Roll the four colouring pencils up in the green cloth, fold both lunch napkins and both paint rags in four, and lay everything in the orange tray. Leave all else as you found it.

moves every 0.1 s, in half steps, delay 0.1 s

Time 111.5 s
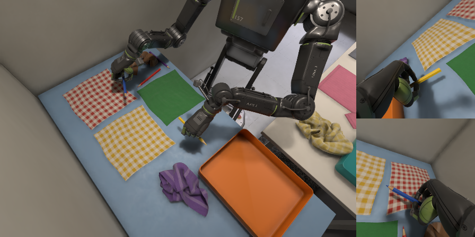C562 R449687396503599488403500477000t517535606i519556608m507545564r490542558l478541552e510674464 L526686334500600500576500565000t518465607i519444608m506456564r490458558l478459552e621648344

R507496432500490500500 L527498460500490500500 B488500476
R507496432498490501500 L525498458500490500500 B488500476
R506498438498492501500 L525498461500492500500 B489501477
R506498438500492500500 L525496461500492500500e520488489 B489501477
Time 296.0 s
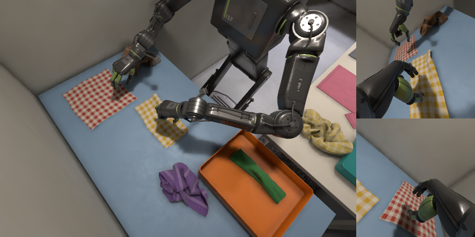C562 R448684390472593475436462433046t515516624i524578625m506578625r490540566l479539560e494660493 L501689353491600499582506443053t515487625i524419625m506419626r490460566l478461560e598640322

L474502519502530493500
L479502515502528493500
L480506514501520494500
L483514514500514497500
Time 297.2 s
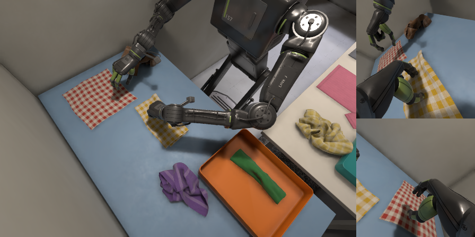C562 R448684390472593475436462433046t515516624i524578625m506578625r490540566l479539560e494660493 L493700358499600502565502424053t515487625i524419625m506419626r490460566l478461560e581643331

L503504500
L503504500
hold
hold
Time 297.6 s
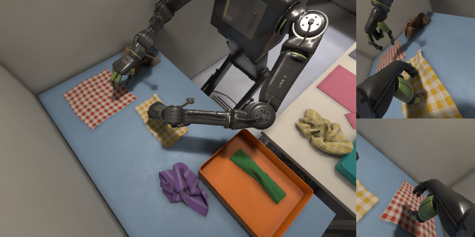C562 R448684390472593475436462433046t515516624i524578625m506578625r490540566l479539560e494660493 L493702358499600502565502424053t515487625i524419625m506419626r490460566l478461560e581644332

hold
hold
hold
L504496499
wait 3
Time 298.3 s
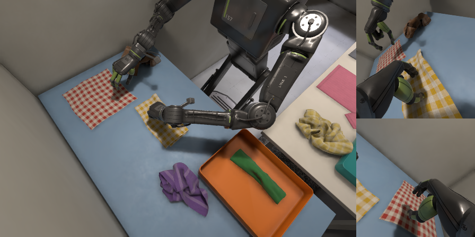C562 R448684390472593475436462433046t515516624i524578625m506578625r490540566l479539560e494660493 L493702358499600502565502424053t515487625i524419625m506419626r490460566l478461560e581644332

L503500500
L503504500
hold
L501500502
hold
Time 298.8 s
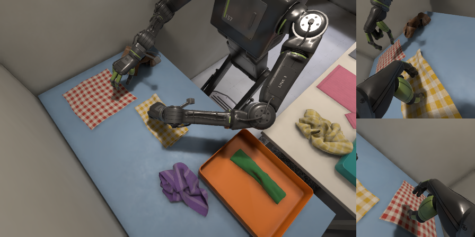C562 R448684390472593475436462433046t515516624i524578625m506578625r490540566l479539560e494660493 L493702358499600502565502424054t514488625i524419625m506419626r490460566l478461560e581644332

L503500500t501500500
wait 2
L503502500t501499500m500501500
L503502500500500500500t501492499i500503500m500504499r500500499l501500499
Lt501485498i500507499m500507498r500500497l501500497
Lt501482498i499509499m500509498
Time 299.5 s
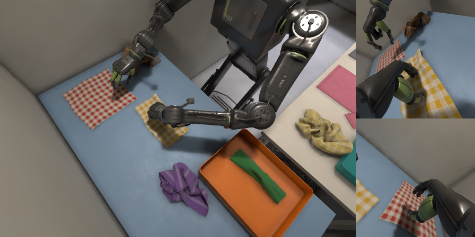C562 R448684390472593475436462433046t515516624i524578625m506578625r490540566l479539560e494660493 L493702358499600501565502424049t515485624i523421625m506422625r490460566l479461559e581644332

Li500507499m500507499r500500497l501500497
Lt500495500i500505500r500500497
Lt500500501l500500498
Lt500503501i500500501m500500501r499500500l500499500
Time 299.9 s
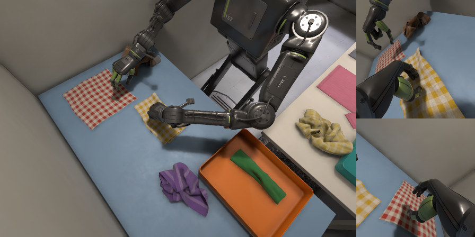C562 R448684390472593475436462433046t515516624i524578625m506578625r490540566l479539560e494660493 L493703358499600501565502424026t516471623i523429625m506430624r490460562l479461556e581644332

Lt500506501i500498500m500498501r500500502l500500502
R503498500 L503500500501500502500t499508501i500497500m500497501r500499504
Lt499506501i501500500m500499501
Lt499505501r500500502l500500502
L503502497501500502500t500501501i500503500m500503500r500500502l500500502
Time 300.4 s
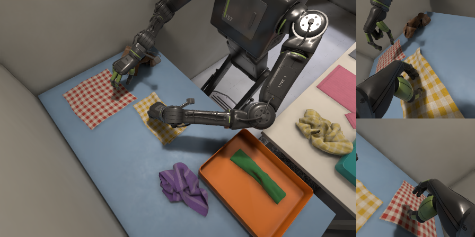C562 R448684390472593475436462433046t515516624i524578625m506578625r490540566l479539560e494660493 L493702359498600502565503424033t515475624i524428625m506428625r490459564l479461557e581644332

Lt500497500i499501500m500502499r500500501
L505502496501500502500t501490498i499503499m500505498r500500498l500500499
Lt501483496i499506499m500507498r500500497l501500497
Lt499500500i500500501m500500501r500500501l500500501
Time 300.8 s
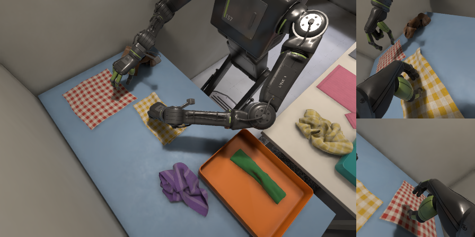C562 R449684390472593475436462433046t515516624i524578625m506578625r490540566l479539560e494661493 L493702358498600502565503424027t516472624i523430625m506431624r490460565l479461559e581644332

Lt499510502l500500502
Lt499513503i501497501
L503500500t499511502i501498500
Lt500509502
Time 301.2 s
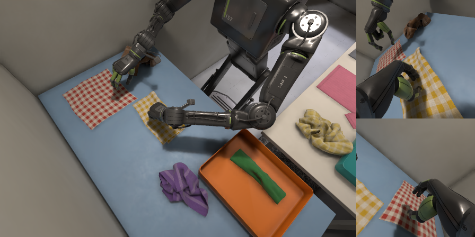C562 R449684390472593475436462433046t515516624i524578625m506578625r490540566l479539560e494661493 L493702358497600503565504424026t515472623i523431626m506431625r490460566l479461559e581645332

hold
Lt500506501i500501500
hold
L504502499
L503494500e499492496
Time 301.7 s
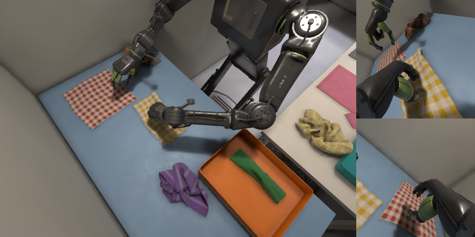C562 R449684390472593475436462433046t515516624i524578625m506578625r490540566l479539560e494660493 L493702358497600503565504424031t515477625i524431625m506431625r490460566l479461559e581644332

L503486500t500508500i500495500m500495500
L500484503t501513499i500488500m500488500
L496490508500500500500t500508499m500489500
L496494511499500498500t500503500i500493500
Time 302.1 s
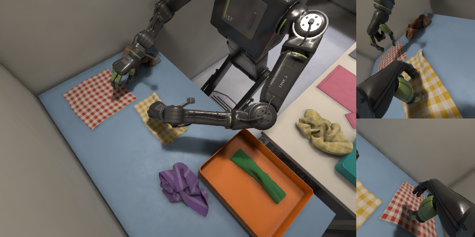C562 R449684390472593475436462433046t515516624i524578625m506578625r490540566l479539560e494660493 L492700359498600503565504424050t515488625i524423625m506423625r490460566l479461559e581643331

L495496509t500499500
L496496508497500500500t500498500
L496498508
L496498508499500498500
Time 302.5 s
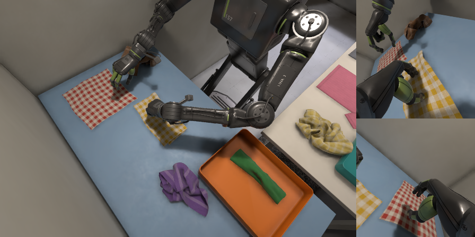C562 R448684390472593475436462433046t515516624i524578625m506578625r490540566l479539560e494660493 L491700361499600501565502424054t515488624i524419625m506419625r490460566l479461559e579642332

L496496508499500498500
L497496505
hold
hold
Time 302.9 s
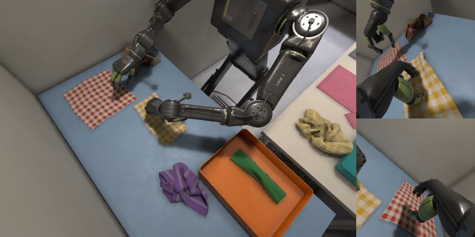C562 R448684390472593475436462433046t515516624i524578625m506578625r490540566l479539560e494660493 L490700362499600500565501424054t515488624i524419625m506419625r490460566l479461559e578642333

L504502499
L503506500
L503508500
L503506500
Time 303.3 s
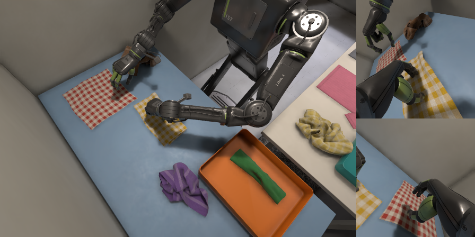C562 R449684390472593475436462433046t515516624i524578625m506578625r490540566l479539560e494660493 L490701362499600501565501424054t515488624i524419625m506419625r490460566l479461559e578643333

L503506500
L503506500
L503506500
L503508500
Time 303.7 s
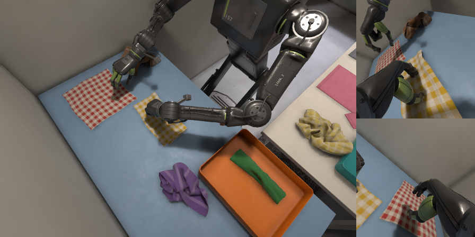C562 R449684390472593475436462433046t515516624i524578625m506578625r490540566l479539560e494660493 L490702362499600501565501424054t515488624i524419625m506419625r490460566l479461559e578643334

hold
hold
Li500501500
Lt500492500i499504500m500503500r500500499l500500499
Lt501485499i499507500m500506499r500500497l500500497
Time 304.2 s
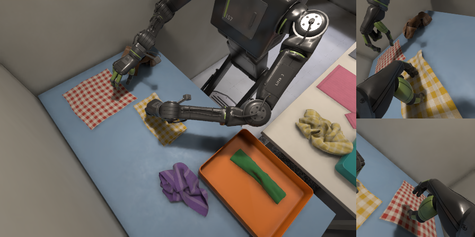C562 R449684390472593475436462433046t515516624i524578625m506578625r490540566l479539560e494660493 L490703362499600500565501424054t515488624i524419625m506419625r490460566l479461559e577643334

Lt501481497i499509499m500508498l501500497
Lt501484498i500508499m500508499r500500497
Lt500493499i500506499r500500497l501499498
Lt500500501l500500498
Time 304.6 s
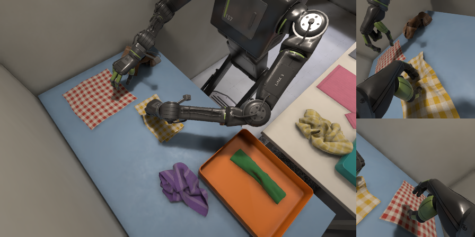C562 R448684390472593475436462433046t515516624i524578625m506578625r490540566l479539560e494660493 L489703362499600501565501424027t516470622i523428625m506428624r490460563l479461556e577644334

Lt500504501i500501501m500499501r499500500l500500499
Lt499508502i500498501m500497501r500500502l500500502
Lt499510502i500497501m500496501r500499504l500501503
Li501498501m500499501
L506508498500500500500t499507501r500500502l500500502
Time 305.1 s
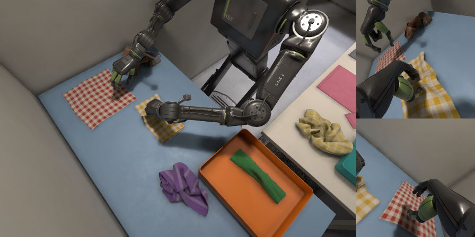C562 R449684390472593475436462433046t515516624i524578625m506578625r490540566l479539560e494660493 L490703362499600501565501424031t515473623i523428625m506427625r490460564l479461557e577644334

Lt500503501m500499500r500501501l500500502
Lt500496500i500502500m500501500l500500501
Lt501491499i499505499m500504499r500500498l500499498
L506508501503502500500t501486497i499508498m500507498r500500497l501499497
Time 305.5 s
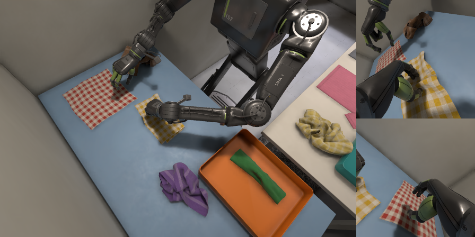C562 R449684390472593475436462433046t515516624i524578625m506578625r490540566l479539560e494660493 L490702362499600501565502424032t515474624i524428626m506427625r490460566l478461559e577644334

L506508501t501485496i499508498m500508498r500500497
L506506501501500502500t501492498m500505499r500500497l501499498
Lt500499500i500502500m500501500r500500497l500500498
Lt500504502i500500501m500499501r500500497l500500498
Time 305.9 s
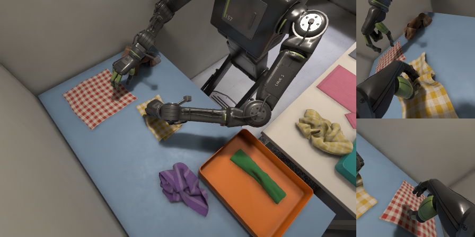C562 R448684390472593475436462433046t515516624i524578625m506578625r490540566l479539560e494660493 L490703362498600502565503424010t516461621i523436624m506436623r490460562l479460555e578644334

L504504499t500505502m500498501r500500497l500500498
Lt500505502r499499498
Li501499501m500499501r499499500
Lt499505502l500500501
Lt499505502i501498501r500500502
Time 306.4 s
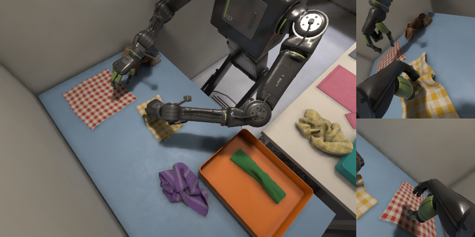C562 R449684390472593475436462433046t515516624i524578625m506578625r490540566l479539560e494660493 L489703362497600503565504424014t516464623i523436625m506434625r490459559l478460553e578644334

L506506498500500500500t499506501l500500503
L506506498501500502500t499508501m500501500r500500502l500500503
L506508498t499506501i500501500m500503500r500500506l501501505
L506508498503500500500t500499501m500501500r500500504l501501503
Lt501493499i499504499m500503499r500500501l501500500
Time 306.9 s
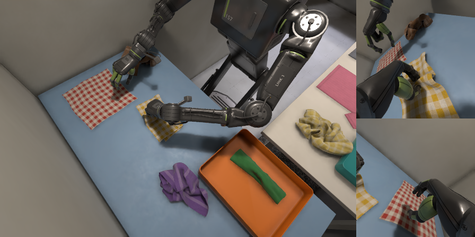C562 R449684390472593475436462433046t515516624i524578625m506578625r490540566l479539560e494660493 L489703362496600503565505424016t515466623i524436625m506435625r490459563l478460557e578645334

L506508498501500502500t501488497i499507498m500505498r500500497l500500497
Lt501488496i499507498m500506498l501500497
L504506502501500502500r500500497
L504506499501500502500i500504499m500503499r500500497l501499498
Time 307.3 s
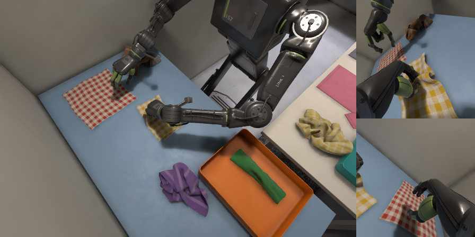C562 R449684390472593475436462433046t515516624i524578625m506578625r490540566l479539560e494660493 L490703362495600505565507424002t516457621i523441624m506439623r490460562l479461556e579645334

L506506498501500502500t501494498m500503499l500500498
Li499504499m500504499r500499497l500500498
Li499505499l500500498
Lr500499497l500499498
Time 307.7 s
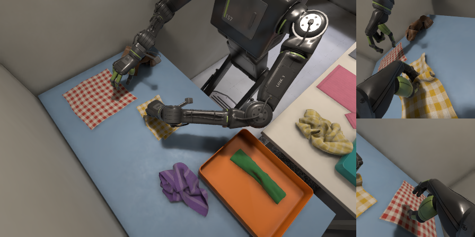C562 R449684390472593475436462433046t515516624i524578625m506578625r490540566l479539560e494660493 L490703362494600506565508424001t516456621i523441624m506440623r490459559l479460554e580646334

Lt500493498l500499498
Lm499504499r500499498
Li499505499l500499499
Lt500492497i499506498m500505498r499499499
L504506499
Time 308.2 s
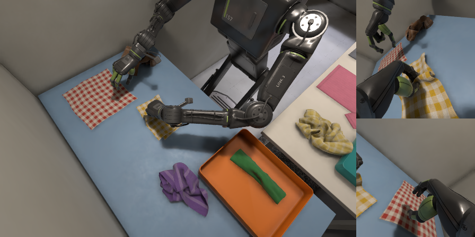C562 R449684390472593475436462433046t515516624i524578625m506578625r490540566l479539560e494660493 L490703362494600506565508424000t516457621i523442624m506440624r490458556l478459551e580646334

L504500499
L506492498r500499500
L504480499
L504468499t501492497
L504464499
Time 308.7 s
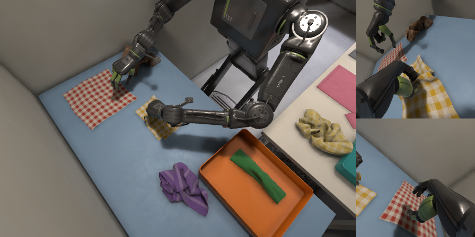C562 R448684390472593475436462433046t515516624i524578625m506578625r490540566l479539560e494660493 L490701362495600506565508424000t516456621i523442624m506442623r490457556l478458551e580645333

L504464499
L502464499499500498500
L502464499
L504464499e498480488
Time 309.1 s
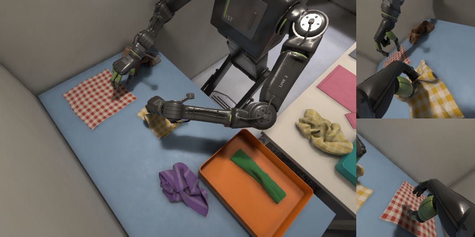C562 R449684390472593475436462433046t515516624i524578625m506578625r490540566l479539560e494660493 L490694362495600505565507424000t516456622i523442624m506442623r490457556l478458551e580642331

L504464499e500480487
L505460496
L506456498
L506452498
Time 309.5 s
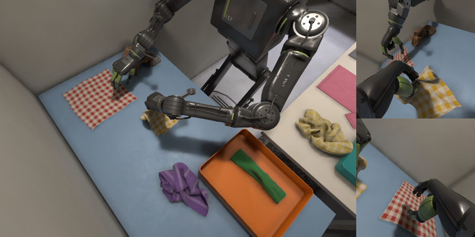C562 R449684390472593475436462433046t515516624i524578625m506578625r490540566l479539560e494661493 L491686361495600505565507424000t516456622i523442624m506442623r490457556l478458551e581638328

L506448495
L506446495
L506446495
L506458495
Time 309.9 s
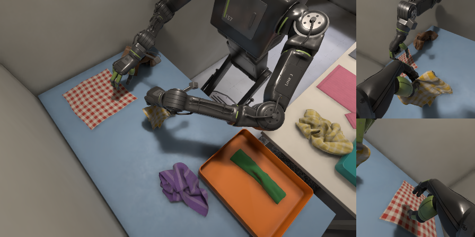C562 R449684390472593475436462433046t515516624i524578625m506578625r490540566l479539560e494661493 L491675360495600505565507424000t516456622i523442624m506442623r490457556l478458551e581634326

L505468496
L504482499
hold
hold
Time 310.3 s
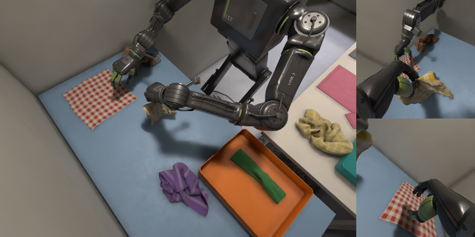C562 R449684390472593475436462433046t515516624i524578625m506578625r490540566l479539560e494661493 L492668360495600505565507424000t516456622i523442624m506442623r490457556l478458551e581631324

hold
hold
hold
hold
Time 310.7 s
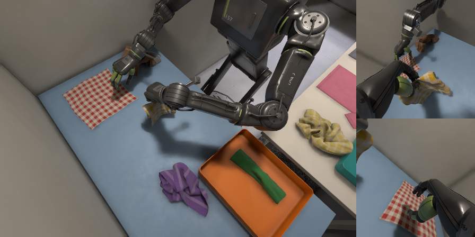C562 R449684390472593475436462433046t515516624i524578625m506578625r490540566l479539560e494661493 L492668359495600505565507424000t516456622i523442624m506442623r490457556l478458551e581631324

hold
hold
hold
hold
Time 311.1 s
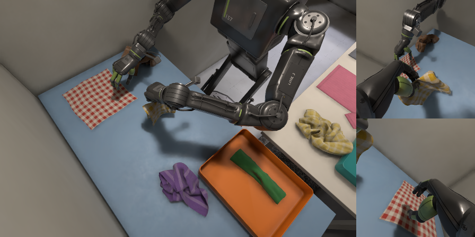C562 R449684390472593475436462433046t515516624i524578625m506578625r490540566l479539560e494661493 L492668360495600505565507424000t516456622i523442624m506442623r490457556l478458551e581631324

hold
hold
hold
hold
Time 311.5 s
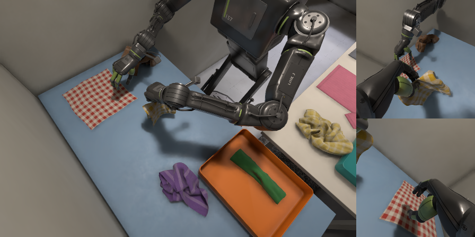C562 R449684390472593475436462433046t515516624i524578625m506578625r490540566l479539560e494661493 L492668360495600505565507424000t516456622i523442624m506442623r490457556l478458551e581631324

L507486489500496500500
L512474477500490500500
L518462462500484500500
L523454453500478500500e534472475
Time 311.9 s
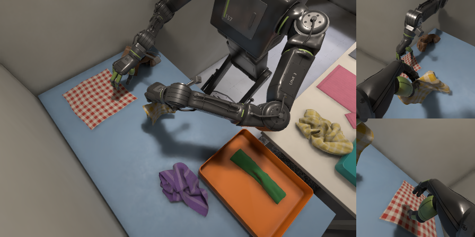C562 R448684390472593475436462433046t515516624i524578625m506578625r490540566l479539560e494661493 L493666357495600505568507427000t516456622i523442624m506442623r490457556l478458551e583629323

L525450448500476500500
L523450453500478500500
L518460462500484500500
L514470473500488500500
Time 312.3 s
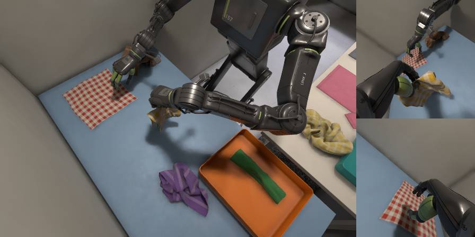C562 R449684390472593475436462433046t515516624i524578625m506578625r490540566l479539560e494660493 L498656346494600504579507439000t516456622i523442624m506442623r490457556l478458551e591624318

L509486485
L503494497500498500500
L501498502
hold
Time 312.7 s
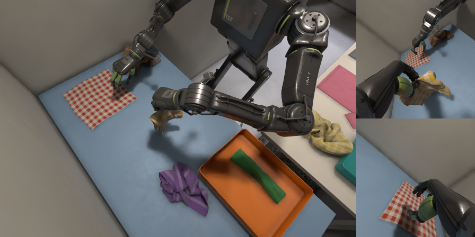C562 R449684390472593475436462433046t515516624i524578625m506578625r490540566l479539560e494661493 L499652342494600504582507444000t516456622i523442624m506442623r490457556l478458551e593622316

hold
hold
hold
hold
